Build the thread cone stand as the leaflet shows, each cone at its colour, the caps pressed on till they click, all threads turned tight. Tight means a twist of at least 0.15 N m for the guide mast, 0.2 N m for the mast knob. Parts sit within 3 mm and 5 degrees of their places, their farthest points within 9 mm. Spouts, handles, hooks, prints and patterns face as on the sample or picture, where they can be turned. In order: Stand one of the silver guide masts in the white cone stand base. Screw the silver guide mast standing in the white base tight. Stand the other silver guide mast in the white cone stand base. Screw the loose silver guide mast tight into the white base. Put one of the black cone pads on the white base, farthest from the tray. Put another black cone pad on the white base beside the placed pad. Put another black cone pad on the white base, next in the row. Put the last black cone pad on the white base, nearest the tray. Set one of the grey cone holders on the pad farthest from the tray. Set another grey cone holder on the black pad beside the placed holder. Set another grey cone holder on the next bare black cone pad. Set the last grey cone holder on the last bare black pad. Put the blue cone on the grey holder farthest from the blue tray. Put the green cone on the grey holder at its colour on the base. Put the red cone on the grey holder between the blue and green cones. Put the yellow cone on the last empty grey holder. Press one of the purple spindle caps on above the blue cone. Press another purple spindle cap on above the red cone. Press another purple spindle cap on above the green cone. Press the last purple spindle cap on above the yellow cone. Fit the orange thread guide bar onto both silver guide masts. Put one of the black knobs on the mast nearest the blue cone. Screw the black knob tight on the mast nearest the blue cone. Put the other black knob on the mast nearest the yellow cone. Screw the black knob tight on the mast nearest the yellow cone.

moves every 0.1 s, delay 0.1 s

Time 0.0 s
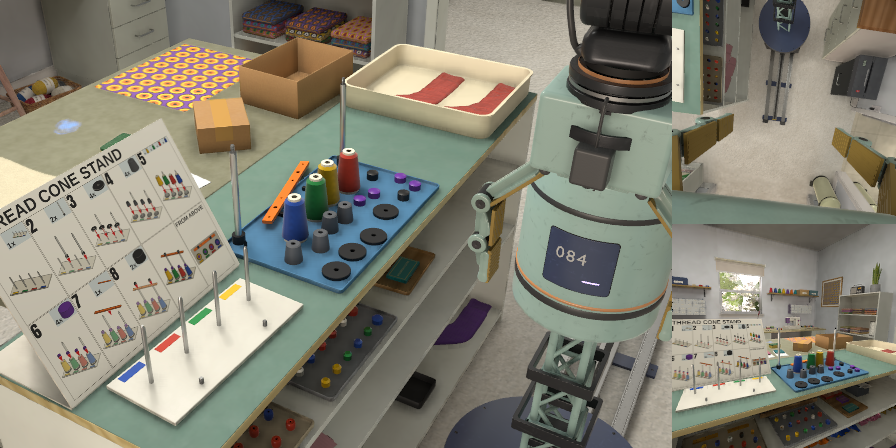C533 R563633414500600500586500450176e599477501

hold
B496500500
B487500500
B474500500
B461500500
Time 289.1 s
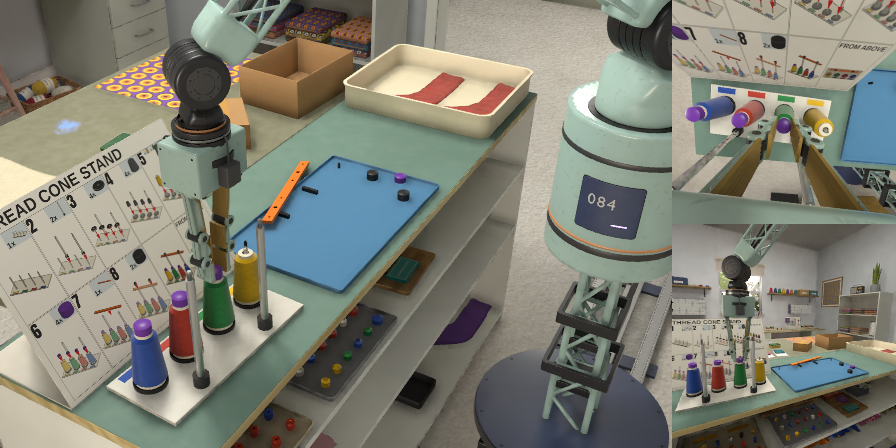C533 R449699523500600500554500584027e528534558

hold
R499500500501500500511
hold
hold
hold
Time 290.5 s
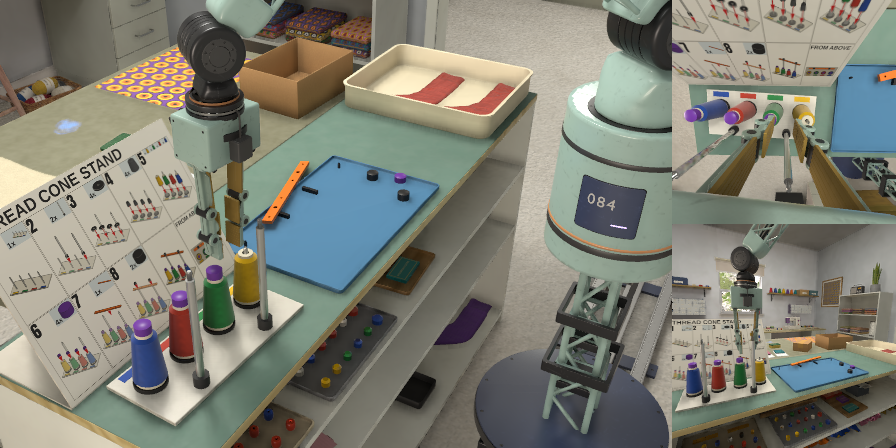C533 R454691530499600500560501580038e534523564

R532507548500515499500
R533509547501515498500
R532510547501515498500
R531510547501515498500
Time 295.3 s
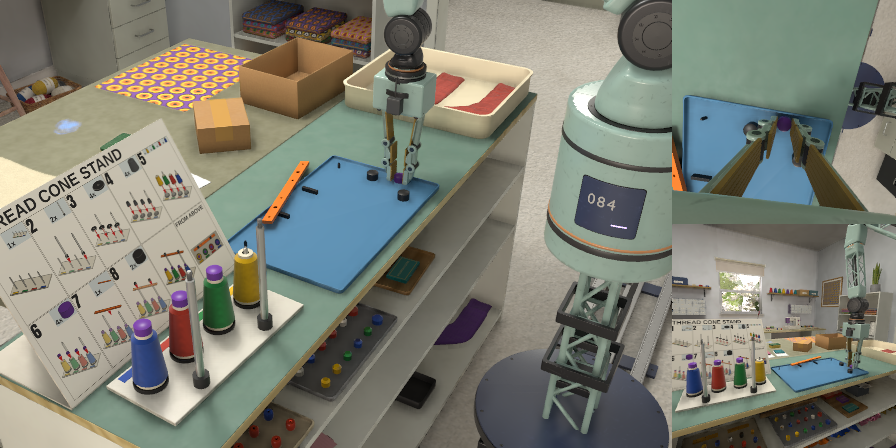C533 R539728656500600500589500453027e532525659

hold
hold
hold
hold
R498492498500499500500
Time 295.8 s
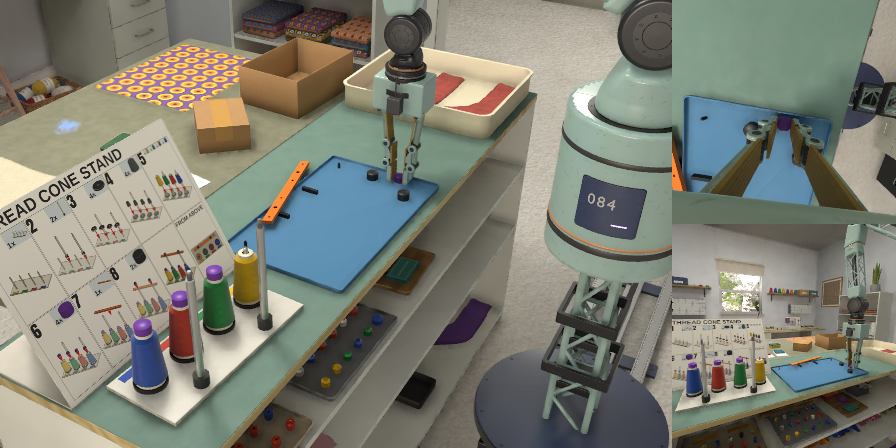C533 R539728656500600500589500453026e532525659

R495484493500497500500
R489476482500494500500
R482474472500490500500
R476475463500486499500
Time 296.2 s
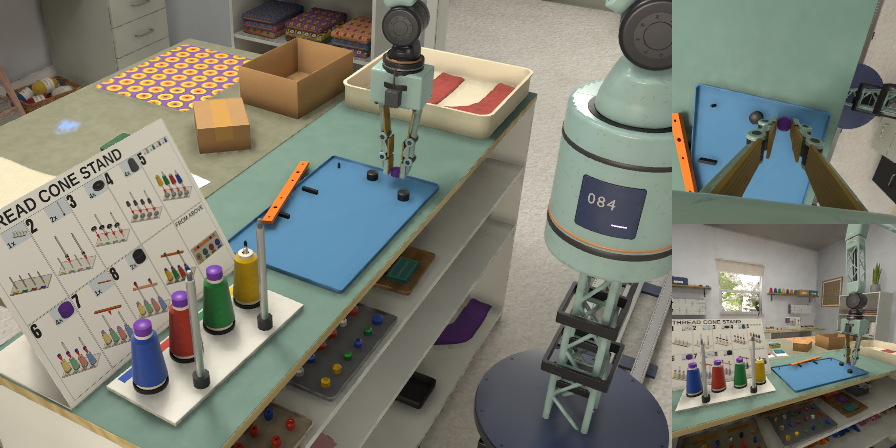C533 R537722653499600500590501457026e535519653

R472477458500485500500
R470482457499484500500
R470483458500484500500
R468484457500483500500
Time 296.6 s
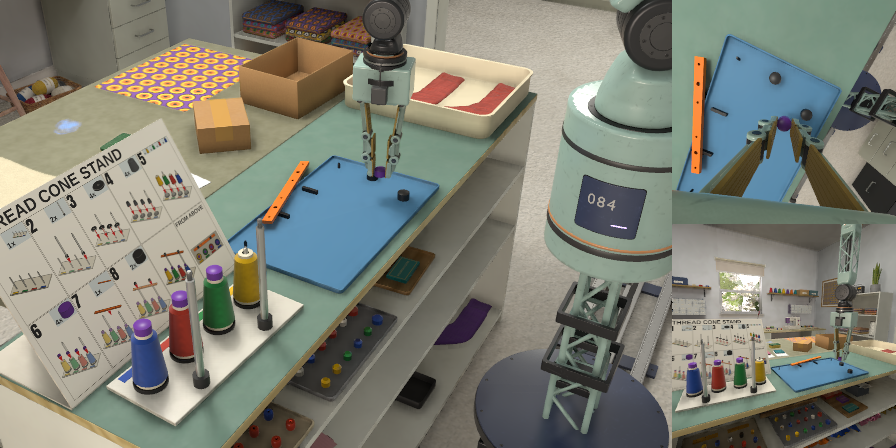C533 R525712634500600500598500480026e538511634

R468486453500483500500
R468488451499483501500
R468489452499483501500
R468488452498482501500
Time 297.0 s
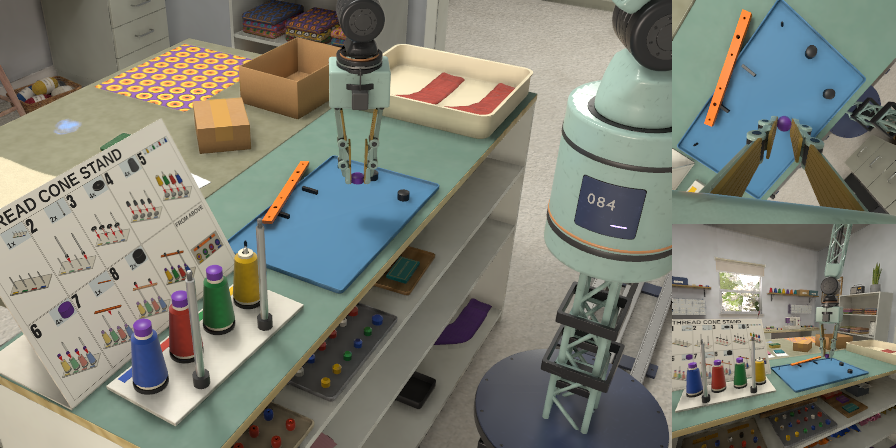C533 R511706615501600502600499505026e540507615

R468489451498482501500
R468489452498483501500
R468489452498483501500
R467489452498482501500
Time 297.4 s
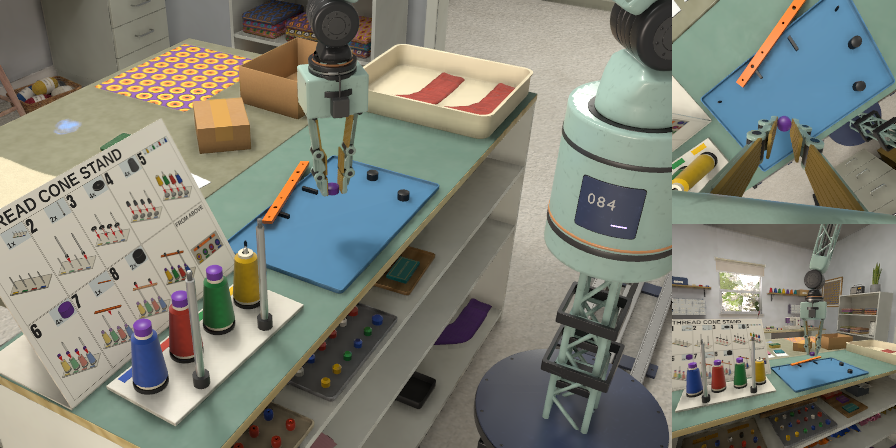C533 R498701595501600502595499530026e541506600

R467489452498482501500
R467490452498483501500
R468490453498483501500
R468490453498482501500
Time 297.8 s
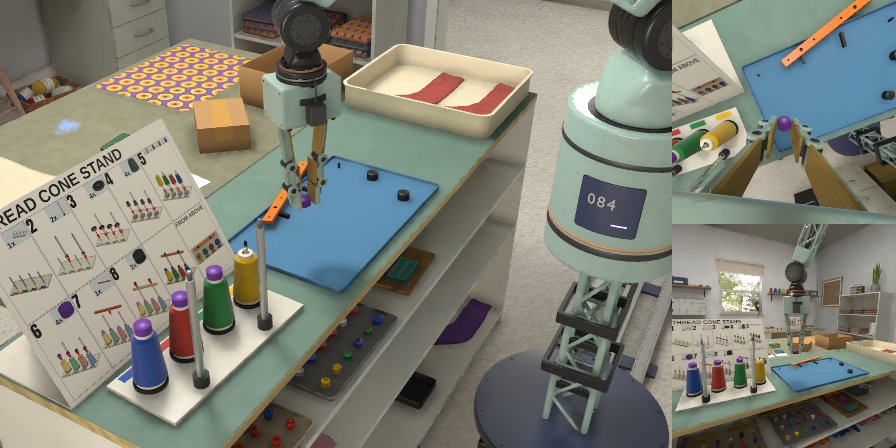C533 R486696577501600502586498551026e541508588

R467490453498482501500
R467492452498483501500
R467494453499483501500
R471498458499484502500
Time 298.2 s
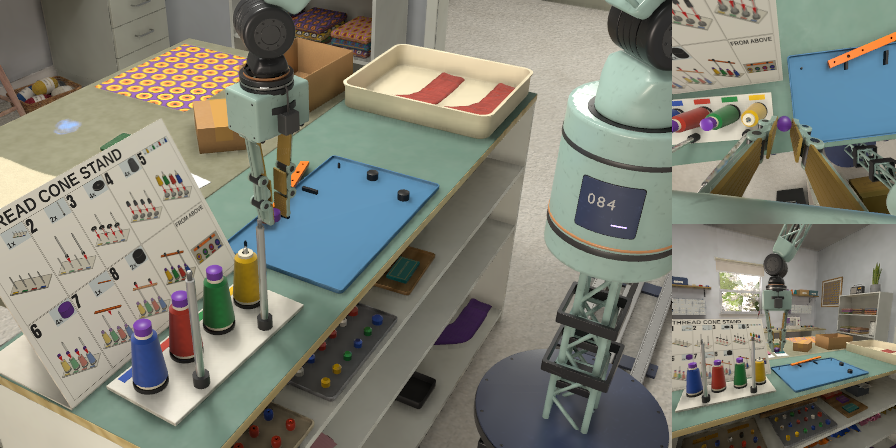C533 R473692557501600501571498571026e540513577

R475501465498487502500
R483505477498491502500
R490507487498495501500
R496507495
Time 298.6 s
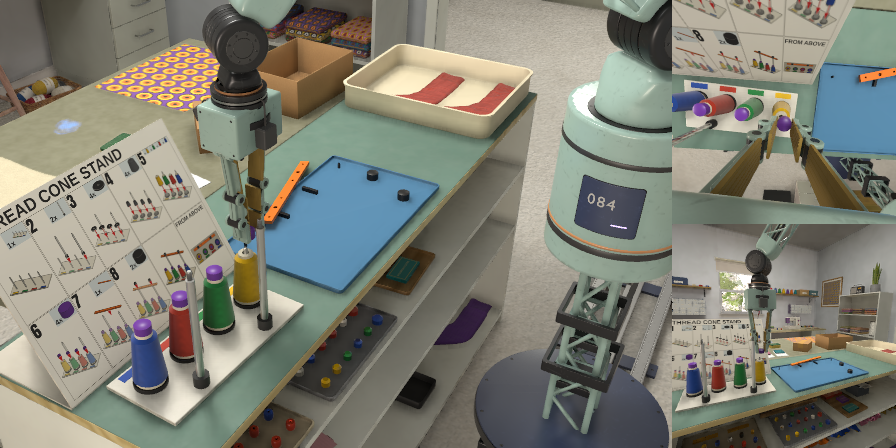C533 R463692542501600501555498583026e536519568

R498505500
hold
R500501501
hold
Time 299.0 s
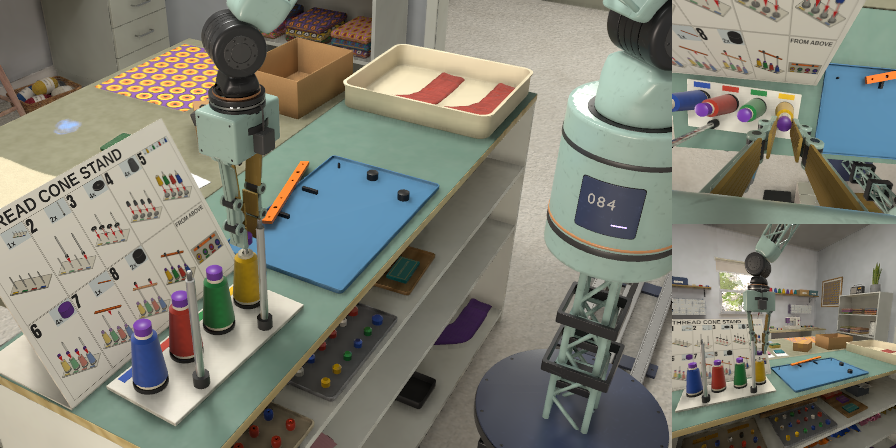C533 R462694540500600500554500584026e535521568

hold
R500504501
R500508501
R500511501
